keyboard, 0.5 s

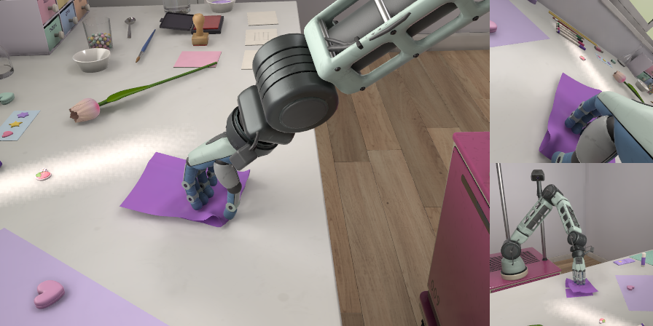R -59 430 576, -3 100 -4, -84 -1 54, 33, tips 12 16 104, 17 62 105, 3 62 105, -11 63 102, -23 65 92. Camera 1182, -2 54 84, 100 4 0

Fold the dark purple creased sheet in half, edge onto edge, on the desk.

> d8 r34 w1 k1 q1 l1 z16 thumb 0 -5 0 index 0 4 0 middle 1 4 0 ring 0 4 0 little 0 4 0
